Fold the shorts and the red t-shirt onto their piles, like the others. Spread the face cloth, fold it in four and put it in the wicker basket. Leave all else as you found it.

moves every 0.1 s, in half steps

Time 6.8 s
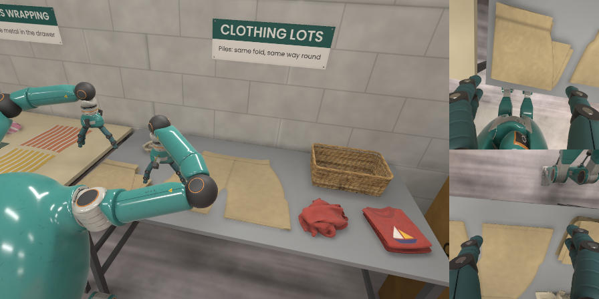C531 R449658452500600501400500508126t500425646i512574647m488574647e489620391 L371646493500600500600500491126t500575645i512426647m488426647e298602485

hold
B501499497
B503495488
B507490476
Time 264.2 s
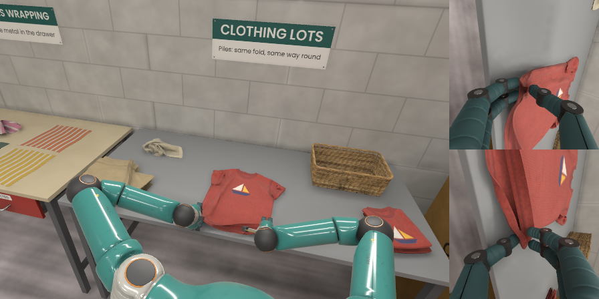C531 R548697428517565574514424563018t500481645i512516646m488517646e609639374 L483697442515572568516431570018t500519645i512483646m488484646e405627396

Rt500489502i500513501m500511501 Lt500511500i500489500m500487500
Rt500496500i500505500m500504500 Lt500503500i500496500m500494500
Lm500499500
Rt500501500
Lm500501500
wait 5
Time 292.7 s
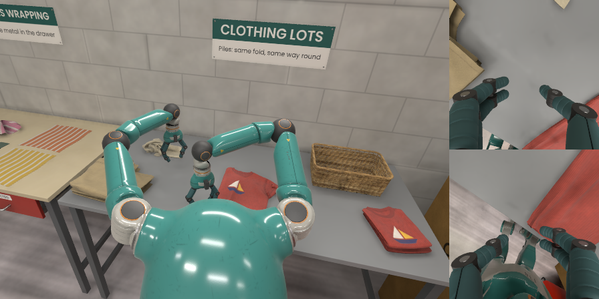C531 R488674439500600500591500542048t500467646i512532647m488532646e559607460 L451674518500600500591500542047t500533645i512468647m488468647e410621456

B502506428
B502507424
B502508422
B502508421
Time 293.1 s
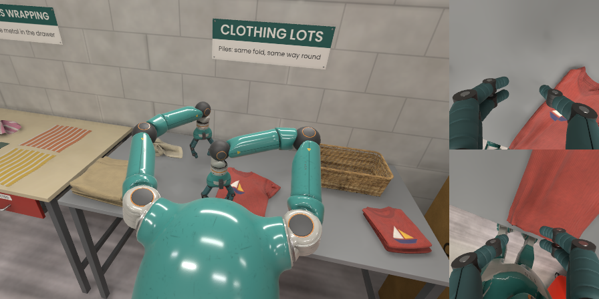C531 R503674440500600500598500520048t500467646i512532647m488532646e577607444 L485674526500600500598501520047t500533645i512468647m488468647e431621475

B502507422
B502507424
B502507428
B501506433
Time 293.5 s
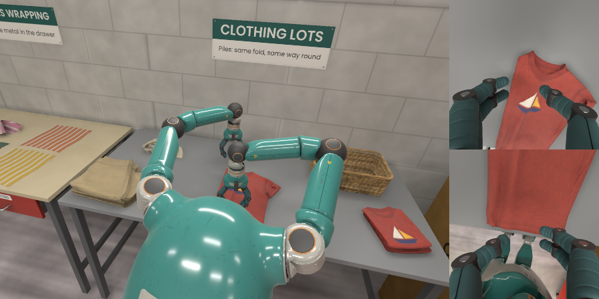C531 R518674438500600500600500497048t500467646i512532647m488532646e591607425 L521674526499600500600501497047t500533645i512468647m488468647e456621489

B501506439
B501505445
B501504454
B501504463
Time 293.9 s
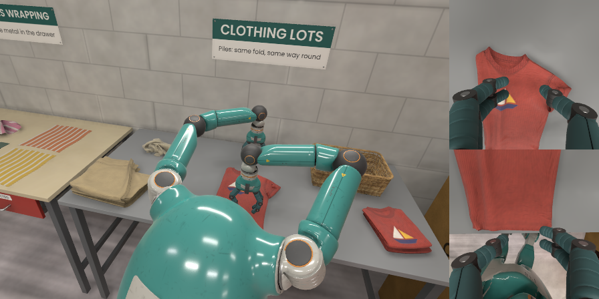C531 R528674435500600500598500480048t500467646i512532647m488532646e598607409 L546674520499600500598501480047t500533645i512468647m488468647e476621495

B501503473
B501502483
hold
hold
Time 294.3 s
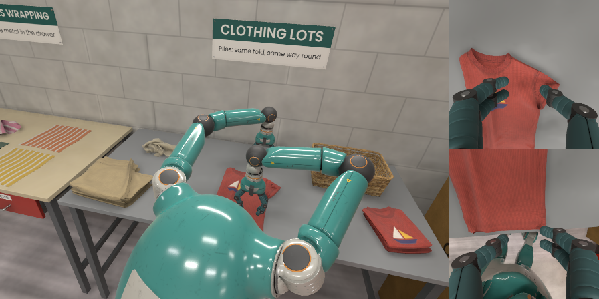C531 R532674433500600500597500474048t500467646i512532647m488532646e600607404 L554674518499600500597501474047t500533645i512468647m488468647e483621496

hold
hold
hold
R500510500 L498512499
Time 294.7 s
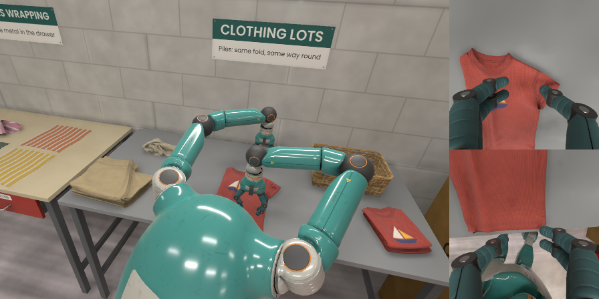C531 R531674433500600500597500474048t500467646i512532647m488532646e600607404 L554674518500600500597500474047t500533645i512468647m488468647e483621496

R498524499 L497524497
R497538501 L497538497
R497546501 L496546498
R497550501 L495550496
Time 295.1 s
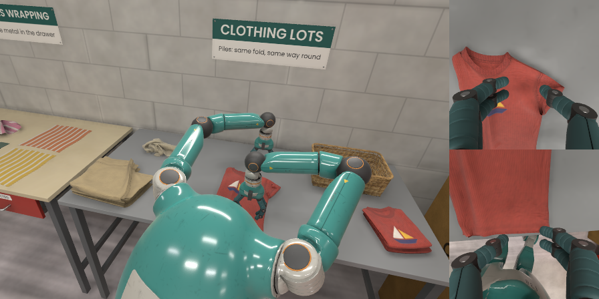C531 R531682433500600500597500474048t500467646i512532647m488532646e599611406 L553681517499600500597500474047t500533645i512468647m488468647e481625497

R497550501 L494552495
R499552502 L494552495
R499550502500498500500 L495550496
R498544499e498518510 L498544495
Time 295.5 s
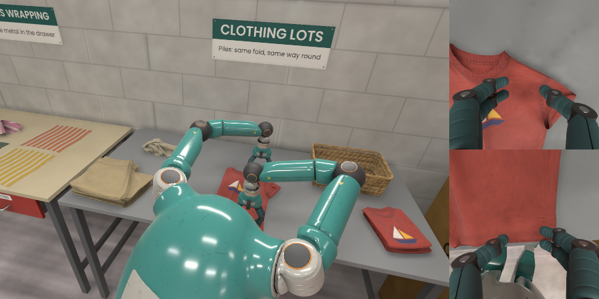C531 R531693434500600500597500475048t500467646i512532647m488532646e599617410 L552693516499600500597500474047t500533645i512468647m488468647e480630499

R498536499 L498538495
R497528501 L497530497
R499520502 L498520499501498498500
R500510500 L498510499
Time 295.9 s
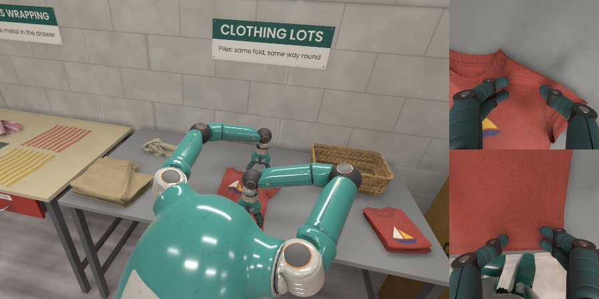C531 R530700434500600499597500475048t500467646i512532647m488532646e598620411 L552699516500600500597500475047t500533645i512468647m488468647e479633499

L498504499500500500500
L500500500
hold
hold
R500500500 L500502500
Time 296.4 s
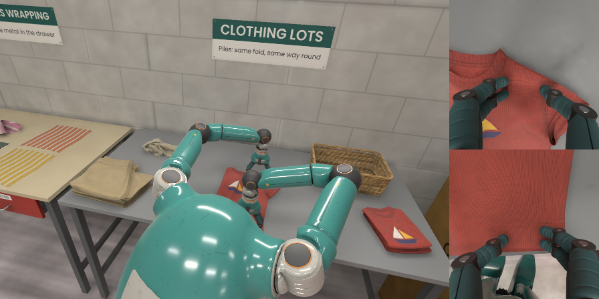C531 R530700434500600500597500475048t500467646i512532647m488532646e598621411 L551700516500600500597500475047t500533645i512468647m488468647e479633499

R500504500 L500504500
R500506500 L500506500
R500506500 L500506500
R500504500 L500506500
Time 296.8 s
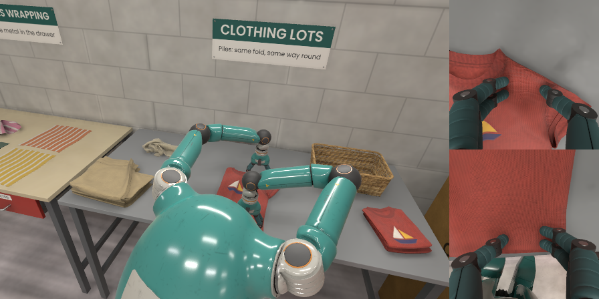C531 R530701434500600500597500475048t500467646i512532647m488532646e598621412 L551701516500600500597500475047t500533645i512468647m488468647e479633499

R500504500 L500506500
R500506500 L500506500
R500506500 L500506500
hold
L500506500
Rm500499501
hold
Ri500499501
hold
Rt500505500i500496500m500495500 Lt500496500i500504500m500504500
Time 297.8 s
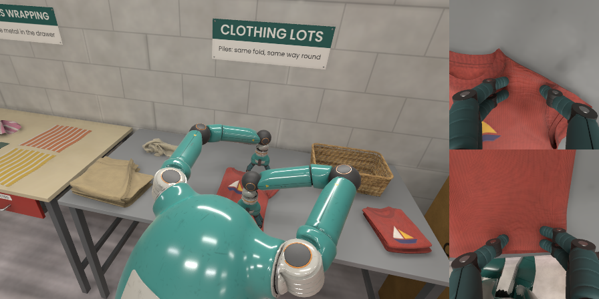C531 R530701434500600500597499475048t500467646i512532647m488532647e598621412 L551701516500600500597500475047t500533645i512468646m488468646e479634499

Ri500494500m500494500 Li500505500m500505500
Rt500505500 Lt500496500
R500504500t500505500i500495500m500494500 Lt500495500i500505500m500505500
Rt500505500i500495500m500494500 Li500505500m500505500
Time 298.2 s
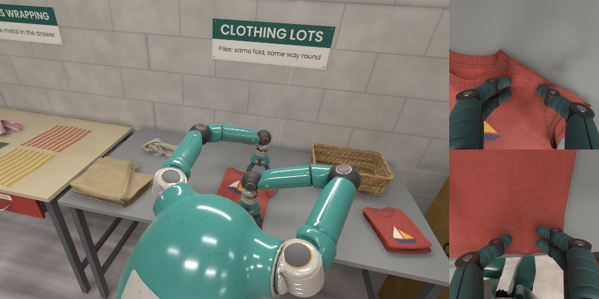C531 R530701434500600500597500475037t500472646i512526647m488526647e598621412 L552701516500600500597500475038t500528645i512473646m488473646e479634499

Rt500505500i500495500 Lt500495500i500505500
Rt500505500i500495500m500495500 Lt500496500i500505500m500505500
Rt500505500i500495500m500495500 Lt500496500i500504500m500504500
R502506501t500505500i500495500m500495500 Lt500496500i500504500m500504500
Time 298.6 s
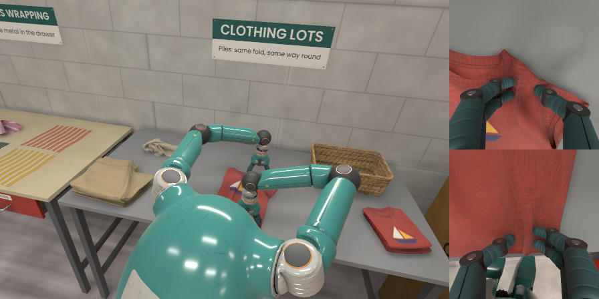C531 R530701434500600500597500475026t500478646i512521646m488520647e598622412 L551701516500600500597500475028t500523645i512478646m488477646e479634499

Rt500505500i500495500m500495500 Lt500496500i500504500m500504500
Rt500505500i500495500m500495500 Lt500496500i500504500m500504500
Rt500505500i500495500m500495500 Lt500496500i500504500m500504500
R501504498t500505500i500495500m500495500 Lt500496500i500504500m500504500
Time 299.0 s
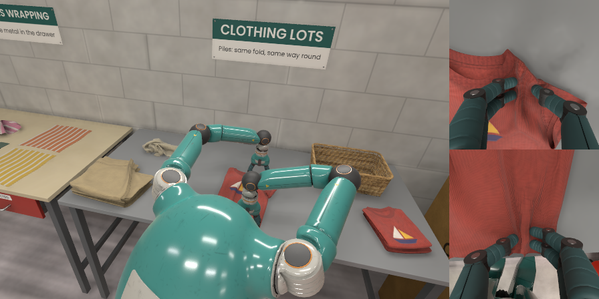C531 R530701434500600500597500475015t500483645i512516646m488515646e598622412 L552701515500600500597500475020t500519645i512482646m488481646e479634499

R501504498500500500500t500505500i500496500m500495500 Lt500496500i500504500
Rt500505500i500495500m500495500 Lt500496501i500504501m500504501
Rt500505500i500495500m500495500 Lt500496501i500504501
R502506501t500505500i500495500m500495500 Lt500496500i500504500m500504500
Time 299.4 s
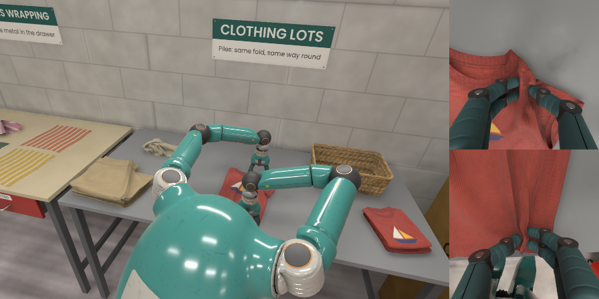C531 R530701434500600500597500475006t500488646i512511647m488510647e598622412 L552701515500600500597500475012t500515646i512486647m488485647e479634499

Rt500505500i500495500m500495500 Lt500494500i500505500m500505500
Rt500501500i500495500m500495500 Lt500494500i500505500m500505500
Ri500494500m500494500 Lt500495500i500505500
R502504501i500493499m500493499 Lt500494500i500505500m500505500
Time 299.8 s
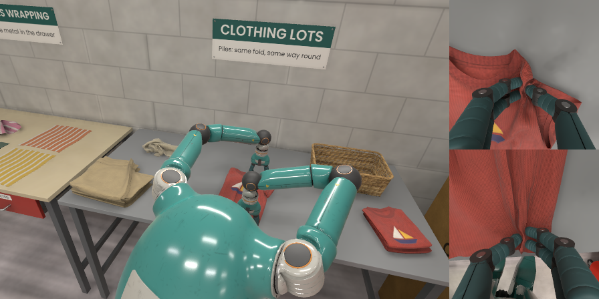C531 R530701434500600500597500475003t500488646i512509648m488508648e598622412 L552701515500600500597500475003t500510646i512490647m488489647e479634499

Ri500493499m500493499 Lt500494500i500506500m500505500
R500506500i500493499m500493499 Lt500498500i500506500m500506500
Rt500504499i500497499m500497499 Lt500499499i500502499m500507499
Rt500514494i500490495m500490495 Lm500508499
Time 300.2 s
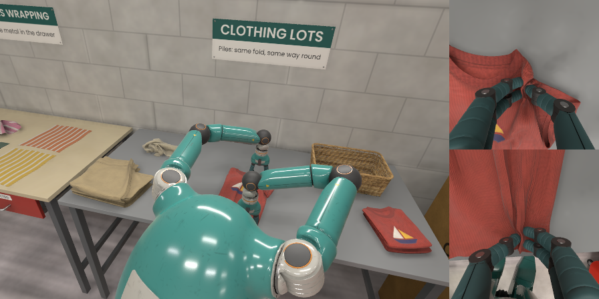C531 R530701434500600500597500475002t500486647i512506648m488505648e598621411 L551701515500600500597500475001t500510647i512492648m488491648e479634499

R500504500t500524488i500483491m500483491 L500508500m500508499
Rt500530483i500478487m500477487 L500506500t500492496i500507497m500506497
R500504500t500529484i500479488m500478488 Lt500482491i500515494m500512493
R500506500 Lt500473485i500522490m500519489
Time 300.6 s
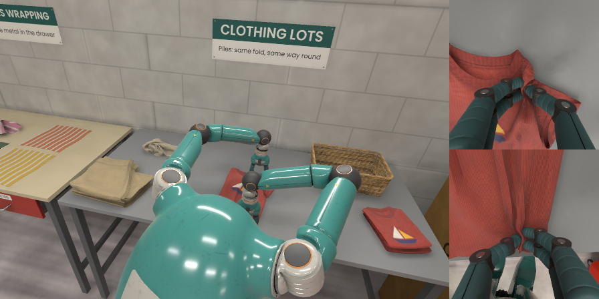C531 R530701434500600500597500475000t500488646i512505647m488505647e598622412 L552701515500600500597500475000t500509646i512493647m488493647e479634499

L500504500t500471483i500523488m500521488
Li500522489m500521489
L500506500
hold
Lt500473484
hold
hold
R500504500 L499508502
hold
L500506500
hold
R502506501
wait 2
R500504500
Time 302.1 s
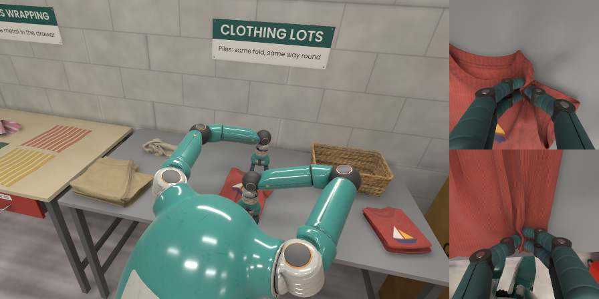C531 R530701434500600500597500475000t500488646i512505647m488505647e598622412 L552701515500600500597500475000t500508646i512493647m488493647e479634499

hold
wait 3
R500494500501500503500 L497494503501500503500
R496480500500500504500 L493480506502500505500
R488464501501500507500 L490464508502500505500
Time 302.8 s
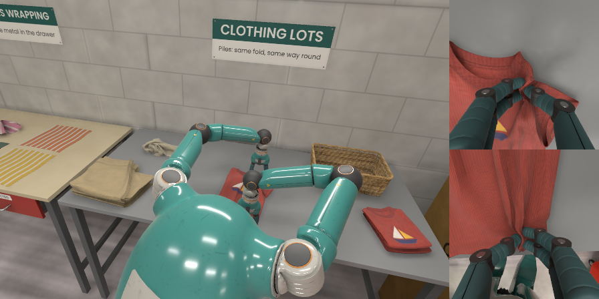C531 R530699434498600500597502475000t500488646i512505647m488505647e599621411 L551699516498600501597502475000t500507645i512493647m488493647e479633499

R483454503502500510500 L484452510503498508500
R480452504503500512500 L480448511506498511500
R477452507504500515500 L476452509507500514500
R470454508505500518500 L470454508508500517500
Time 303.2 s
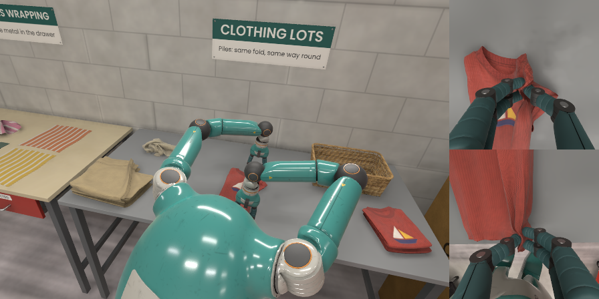C531 R525689435489599503596511475000t500488646i512505647m488505647e601618408 L546689518491599505596510475000t500507645i512493647m488493647e479627498

R465458508504500520500 L465456510510498518500
R463462509504500520500 L463460509510498518500
R460466510504500520500 L460466510509498519500
R457470513506500520500 L456472509509498519500
